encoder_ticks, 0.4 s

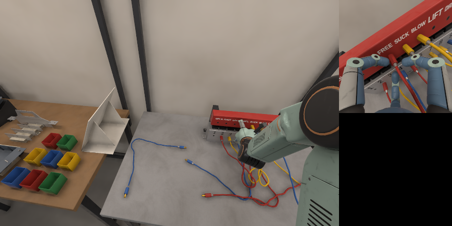R joints 5 28 128 14 -50 140, 590 -94 1028, 89 -26 -38, -46 -48 -75, 31, tips 0 -24 133, 21 12 132, -21 12 132. Torso joints 305. Base. Camera 53 222 1565, 75 11 -66, 14 -99 0
2100,2371,3506,2203,1477,3638,31,0,-24,133,21,12,132,-21,12,132,305,0,0,2048

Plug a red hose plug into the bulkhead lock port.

2101,2366,3522,2200,1468,3642,30,0,-23,133,20,12,132,-20,12,133,305,0,0,2048
